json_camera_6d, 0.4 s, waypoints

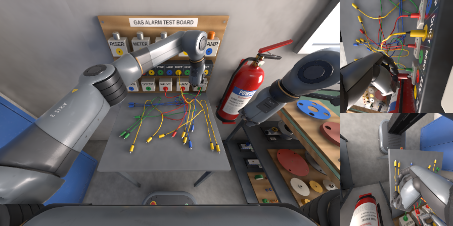R 308 -2 429, 29 -1 96, -63 75 20, 7, tips 17 30 107, 25 63 109, 6 44 75, -13 40 67. L 169 -176 605, 65 0 76, 36 -88 -32, 0, tips 17 -41 107, 25 -56 109, 6 -44 70, -13 -41 63. Base. Head 0 50. Camera 1281, 0 -65 -76
{"right": {"position": [0.308, -0.002, 0.429], "rotation": [0.721, 0.661, -0.209, -0.630, 0.750, 0.202], "gripper": 0.007, "thumb": [0.017, 0.030, 0.107], "index": [0.025, 0.063, 0.109], "middle": [0.006, 0.044, 0.075], "ring": [-0.013, 0.040, 0.067]}, "left": {"position": [0.169, -0.176, 0.605], "rotation": [-0.665, -0.481, 0.571, 0.362, -0.877, -0.316], "gripper": 0.000, "thumb": [0.017, -0.041, 0.107], "index": [0.025, -0.056, 0.109], "middle": [0.006, -0.044, 0.070], "ring": [-0.013, -0.041, 0.063]}, "base": [0.000, 0.000, 0.000], "head": [-0.001, 0.869]}

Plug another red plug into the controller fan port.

{"right": {"position": [0.308, -0.002, 0.430], "rotation": [0.722, 0.660, -0.209, -0.630, 0.751, 0.197], "gripper": 0.007, "thumb": [0.017, 0.029, 0.108], "index": [0.025, 0.063, 0.109], "middle": [0.006, 0.044, 0.074], "ring": [-0.013, 0.040, 0.067]}, "left": {"position": [0.172, -0.182, 0.613], "rotation": [-0.697, -0.442, 0.565, 0.322, -0.897, -0.305], "gripper": 0.000, "thumb": [0.018, -0.044, 0.106], "index": [0.025, -0.051, 0.107], "middle": [0.006, -0.044, 0.070], "ring": [-0.013, -0.041, 0.063]}, "base": [0.000, 0.000, 0.000], "head": [-0.002, 0.869]}
